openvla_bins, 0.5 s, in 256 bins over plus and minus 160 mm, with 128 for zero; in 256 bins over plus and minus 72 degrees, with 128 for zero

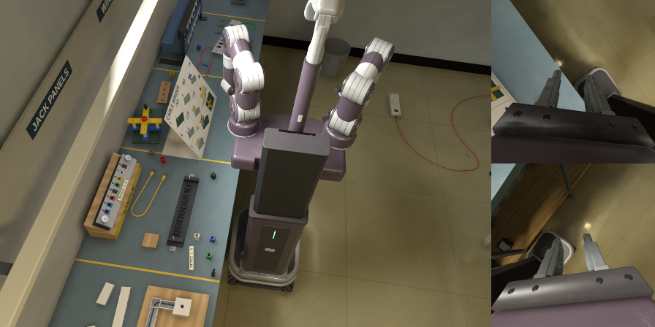R 384 -215 1840, -38 18 91, 76 -50 41, 36. L 13 -267 1852, 34 26 90, 60 68 -42, 41. Base. Camera 1553, 6 -57 -82

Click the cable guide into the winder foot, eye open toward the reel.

127 128 128 128 128 128 98 127 128 128 128 128 128 110 99 114 140
